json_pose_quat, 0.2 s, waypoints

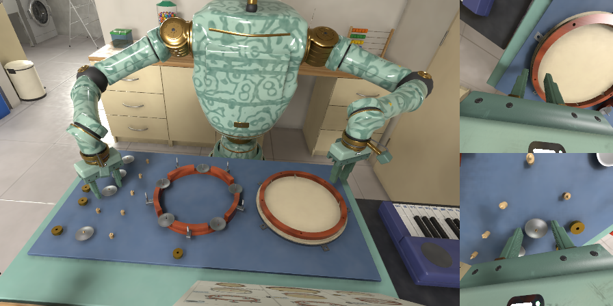R 479 -394 29, 0 0 -100, 79 -62 0, 56. L 430 296 97, 0 1 -100, 42 -91 0, 32. Base. Camera 991 -29 603, -78 -1 -62, -5 100 5
{"right": {"position": [0.479, -0.394, 0.029], "rotation": [0.001, 0.899, 0.437, 0.000], "gripper": 0.056}, "left": {"position": [0.430, 0.296, 0.097], "rotation": [0.003, -0.976, -0.217, -0.002], "gripper": 0.032}, "base": [0.000, 0.000, 0.000]}

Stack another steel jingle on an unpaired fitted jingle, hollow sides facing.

{"right": {"position": [0.479, -0.395, 0.030], "gripper": 0.014}}
